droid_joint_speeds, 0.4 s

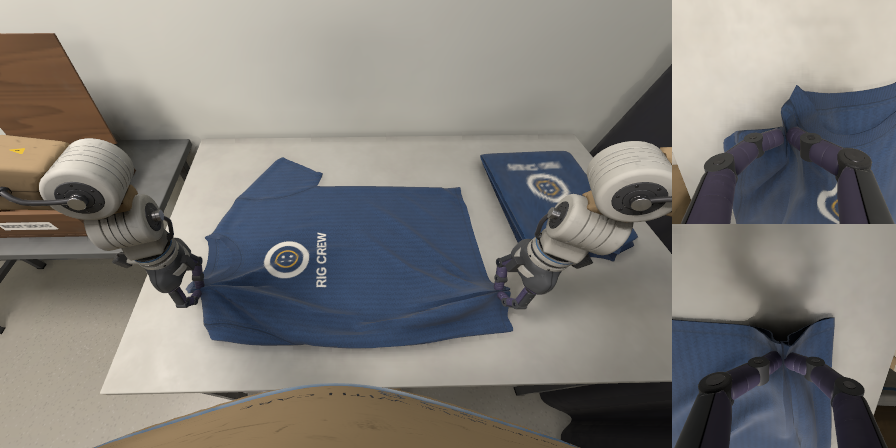R joints 93 52 -117 118 -66 -11 -28, 310 -334 64, 1 0 -100, -100 -1 -1, 1, tips 0 -9 144, 0 8 143. L joints 93 41 -118 118 -65 -11 -15, 313 279 64, 0 0 -100, 100 1 0, 1, tips 0 11 144, 0 -7 143. Torso joints 545. Base. Head 0 54. Camera 91 0 604, 58 0 -81, 0 -100 0

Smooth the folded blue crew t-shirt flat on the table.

[0.24, -0.05, 0.11, -0.09, -0.20, 0.30, -0.01, 1.00, 0.000, 0.000, 0.000, 0.000, 0.000, 0.000, 0.28, -0.03, 0.04, -0.10, -0.10, 0.33, -0.04, 1.00, 0.000, 0.000, 0.000, 0.000, 0.000, 0.000, -0.005, 0.000, 0.000, 0.000, 0.00, 0.00]
